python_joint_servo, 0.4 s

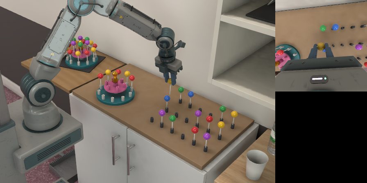R joints 14 27 -27 97 28 50 -55, 536 -285 165, 25 2 -97, 2 -100 -1, 26. Torso joints 460. Base. Camera -565 -1136 976, 61 58 -53, 69 -72 1
arm.servo_j([0.249, 0.477, -0.471, 1.701, 0.496, 0.877, -0.968])
arm.gripper.move(0.026)
torso.move(0.460)
base.move(0.000, 0.000, 0.000)

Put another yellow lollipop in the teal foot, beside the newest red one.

arm.servo_j([0.044, 0.255, -0.483, 1.981, 0.379, 0.767, -0.771])
arm.gripper.move(0.021)
